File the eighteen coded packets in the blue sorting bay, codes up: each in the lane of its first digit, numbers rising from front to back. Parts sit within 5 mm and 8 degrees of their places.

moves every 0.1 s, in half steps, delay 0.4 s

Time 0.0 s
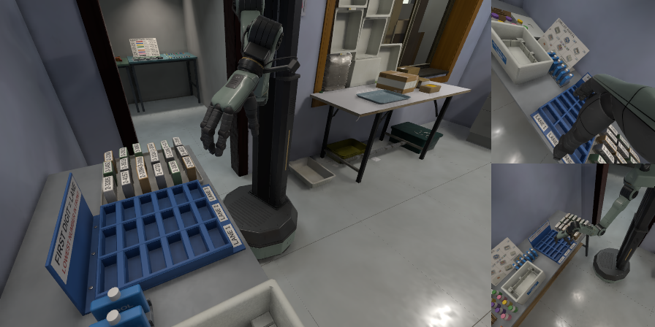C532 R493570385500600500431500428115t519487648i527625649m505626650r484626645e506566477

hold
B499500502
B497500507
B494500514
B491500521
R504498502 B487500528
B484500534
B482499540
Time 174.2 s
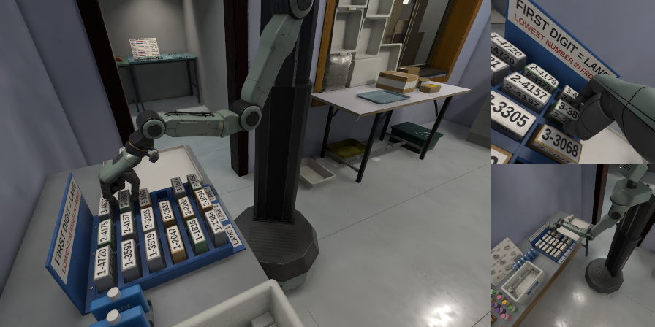C532 R400627392496600499410496457018t520530649i520581650m508554576r487552568e497582459

Ri499503500
Rm500500501r500500501
Rm500499505r500498504
R500496500t500501500
R500480500
R498462504r500500501
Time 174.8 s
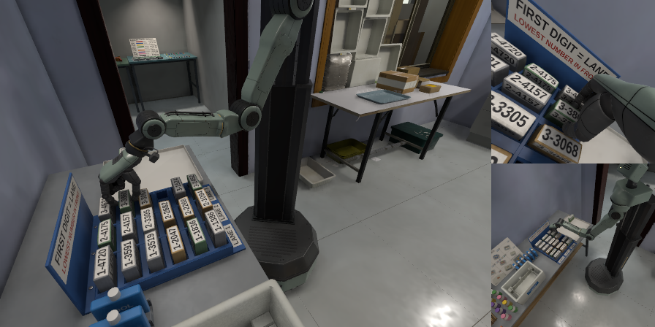C532 R400627392496600499410496457023t519527649i520584650m508554576r487552568e497582459

R488446523t500499500m500500503r500499504
R476442548500500498500t500499500m500501504r500499506
R464464575502500496500m500501504r500499506
R456490593502500496500m500500503r500499504
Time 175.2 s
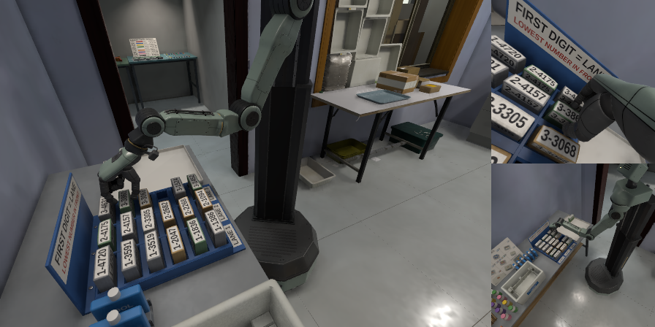C532 R400622392496600499410496457022t519528649i520585650m508553581r487550572e497582459

R452500599502500496500m499500503
R452500599502500496500
R452500597502500494500m500500502
R452498597m500500502
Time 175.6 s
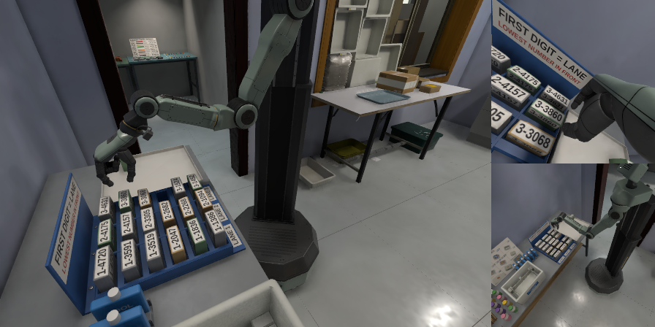C532 R393615407498600499410498457023t519527649i520585650m508554585r487549579e493581464

R452498599502500496500
R454500599502500496500m500499502
R452500597502502496500
R452500597502502496500
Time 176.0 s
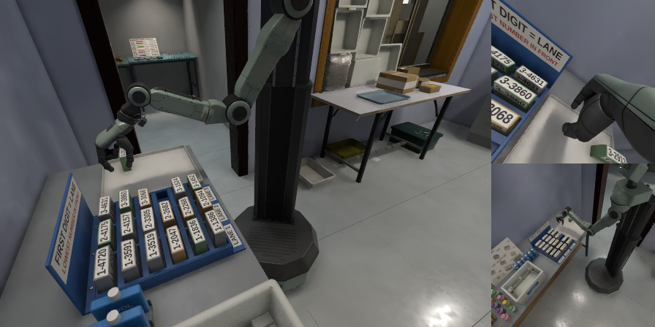C532 R384615426501600500410501457023t519527648i520585650m508553587r487548579e488580470

R452498599502500498500
R454502597502500498500
R461512585502500498500
R468522570
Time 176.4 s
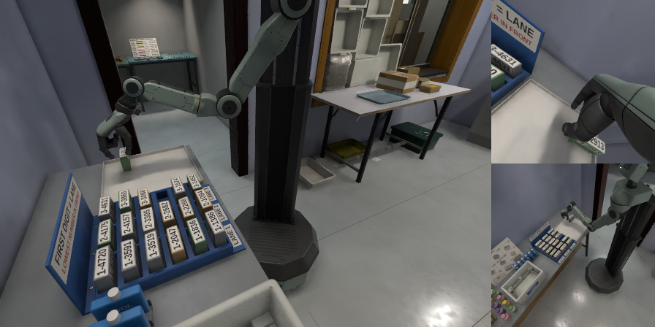C532 R373615451505600502410505458022t519527648i520585650m508552589r487548579e478576479

R479528542
R493528517
R498516504
hold
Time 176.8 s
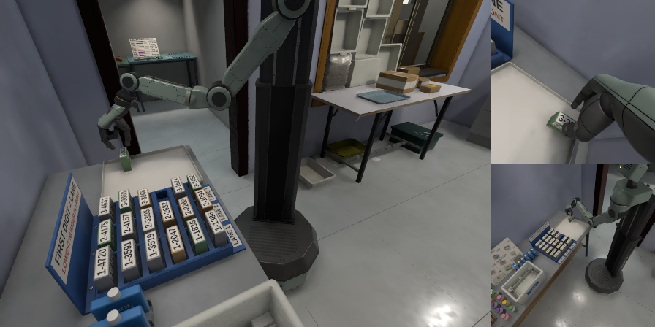C532 R364617470506600503410507457022t519527648i520585650m508552589r487548579e470570487

hold
hold
R502510498
R502520498500500498500
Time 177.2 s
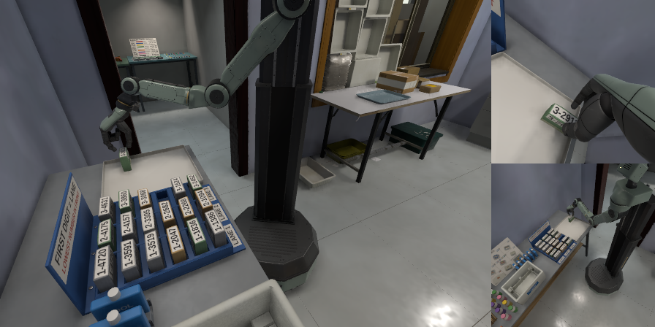C532 R363621472506600503410507457022t519527648i520585650m508552589r487548579e470570488

R502530498
R500532498
R500528500
R500518500
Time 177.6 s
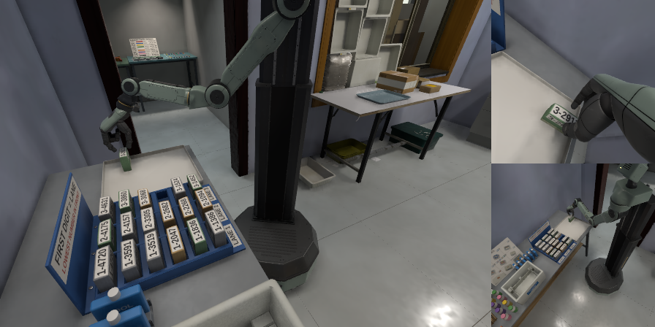C532 R363623472507600503410507457022t519527648i520585650m508552589r487548579e470570488

R502508500
hold
hold
Rt500501500i500497500
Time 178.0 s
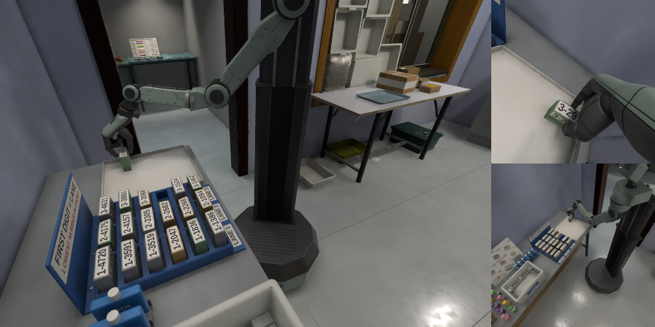C532 R363629472507600503410508457022t519527648i520585650m508552589r487548579e470570488

Rt500505500i501494500
R500500500i501494500
Rt500504500i501494500
Ri500496499
Rt501508498i501490497m500500497r500500498
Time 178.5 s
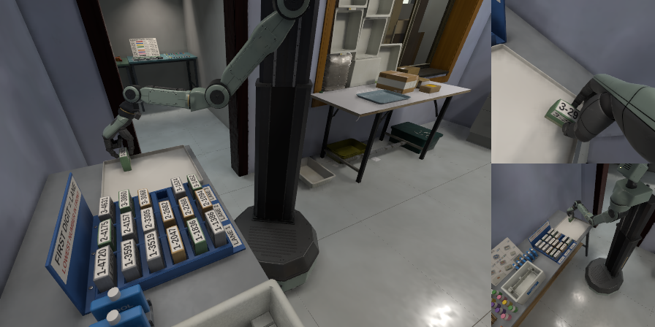C532 R363630472507600503410508457022t519528648i520584650m508552589r487548579e470570488

Rt501514497i502485496m500500496r500500496
Rt501515496i502485496
Rt501516496i502485496m500500496r500500496
Rm500500496r500500497
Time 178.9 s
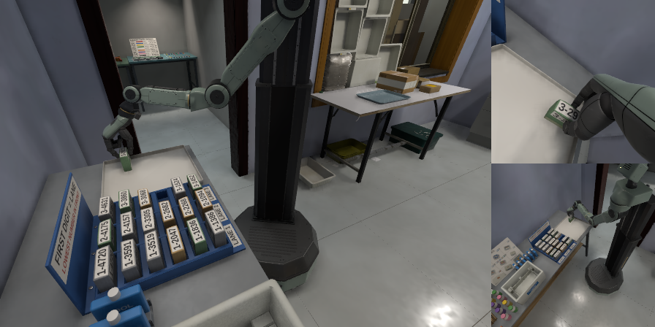C532 R363630472507600503410507457017t519530649i520580650m508552589r487548579e470570488

R500500500m500500496r500500497
Rm500500496r500501497
R500496500
R500482500m500500496r500501497
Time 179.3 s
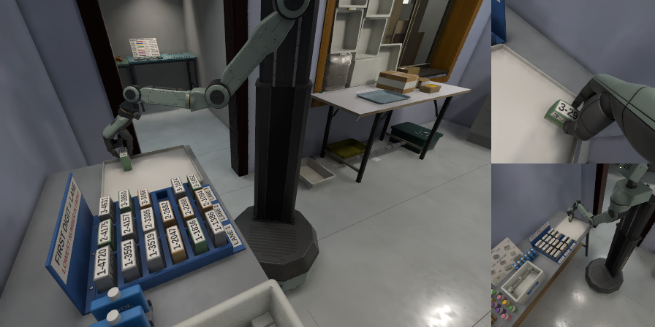C532 R363630472507600503410508457015t519531648i520579650m508553583r487548574e470570488

R500460500
R502430500m500501497r500501498
R504408496
R515406483m500501499r500502499
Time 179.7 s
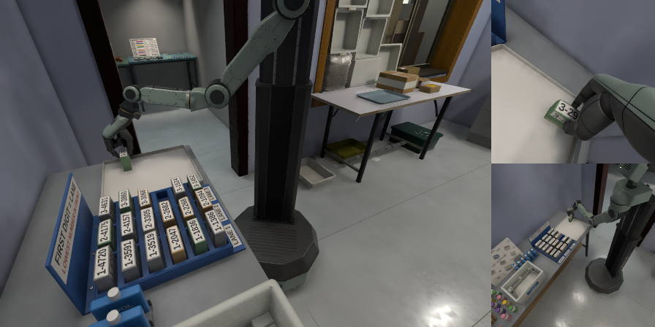C532 R363629472507600503410508457015t519531648i520579650m508553579r487549571e470570488

R533418465
R553450444
R566480429500500500500
R572496422
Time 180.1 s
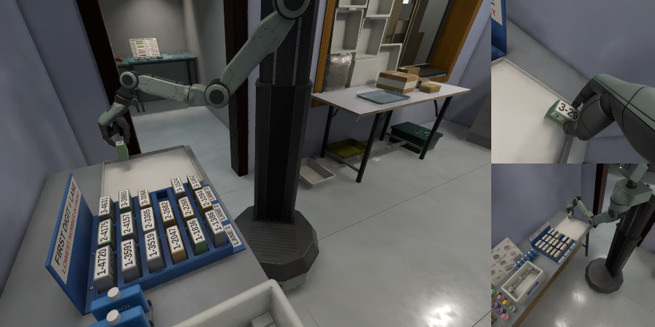C532 R364610471506600503410507457016t519531648i520579650m508554576r487551568e470570487

R574498422
R574500422500498498500
R574502422
R574502422
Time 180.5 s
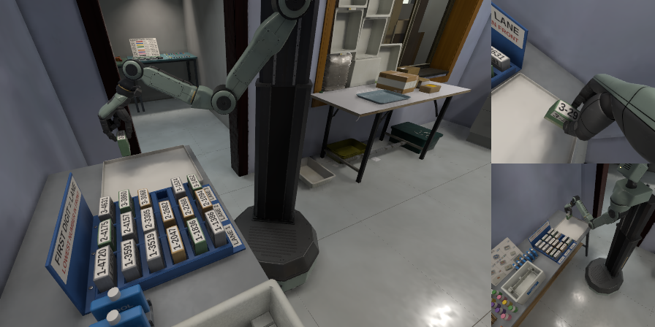C532 R377603456505600503410506458016t519531648i520579650m508554576r487552568e479576481

R574500422
R572500422498500500500
R572502423
R572502423
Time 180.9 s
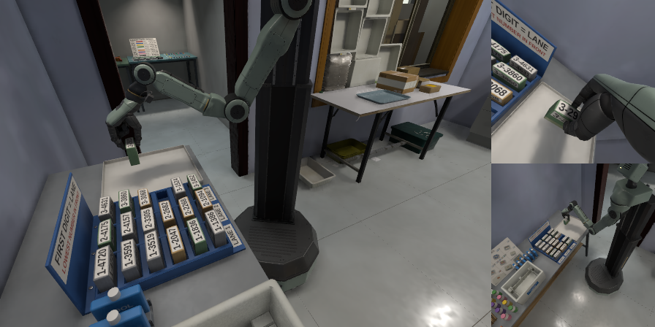C532 R393603439505600503410506457016t519531648i520579650m508554576r487552568e490582475

R572500423
R572504423
R568510427500498500500
R555532442
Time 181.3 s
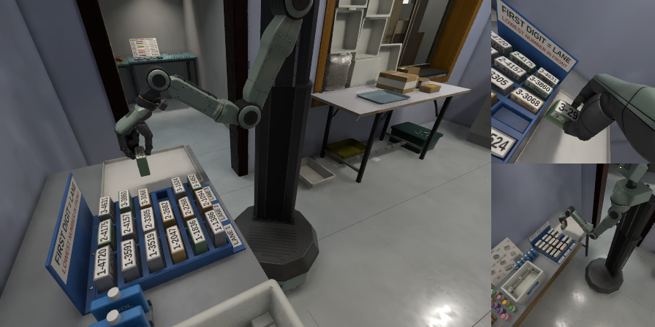C532 R409604422504600502410505457016t519531648i520579650m508554576r487552568e500586470

R535552463
R517550483
R504536496
R500518500
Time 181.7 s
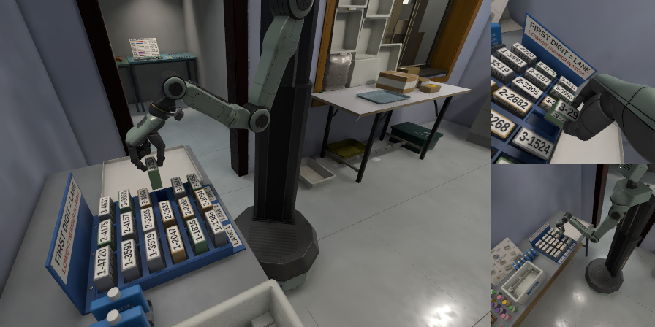C532 R423607406504600503410505457016t519531648i520579650m508554576r487552568e508588467

Rt502516496
hold
hold
R500504500498502498500
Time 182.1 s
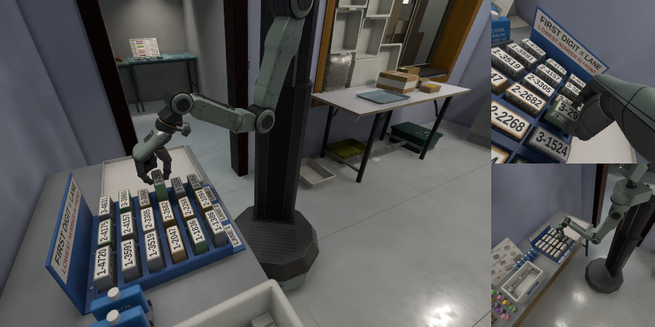C532 R426615404505600503410505457016t519531648i520579650m508554576r487552568e511589468

R500512500498504496500
R500524500
R500536500
R500542500
R500540500
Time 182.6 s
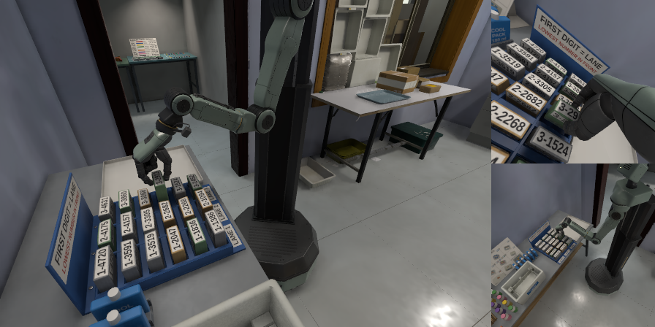C532 R426616404506600502410506457016t519531648i520579650m508554576r487552568e511589468

R500532500
R500522500
R500510500
hold
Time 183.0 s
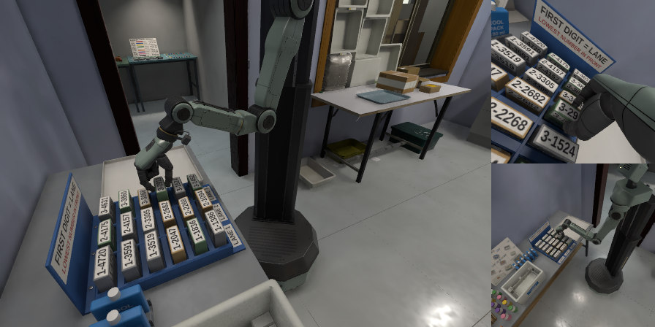C532 R426624404507600502410507458016t519531648i520579650m508554576r487552568e513590470

hold
Rt502512497i502489497
Rt501504499i501496499
Rt500499500i500501500
